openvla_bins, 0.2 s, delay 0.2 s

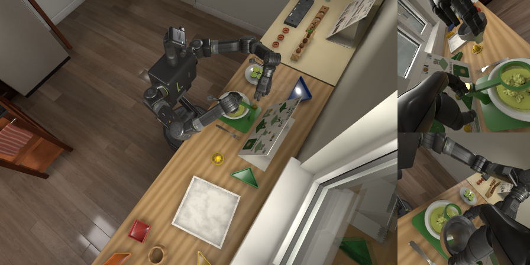R 178 -150 1254, 8 39 92, 36 -87 34, 85, tips 15 -4 125, 23 96 126, 6 97 126, -10 43 56, -22 42 51. L 354 -227 1337, 8 39 92, 36 -87 34, 38, tips 19 -21 124, 24 -73 125, 6 -74 125, -10 -41 60, -22 -41 54. Base. Camera 1387, -8 -39 -92

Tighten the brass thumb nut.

147 99 145 127 119 107 186 128 128 128 128 128 128 128 128 128 128 128 128 128 128 128 144 92 149 126 120 109 164 128 128 128 128 128 128 128 128 128 128 128 129 128 128 129 128 128 128
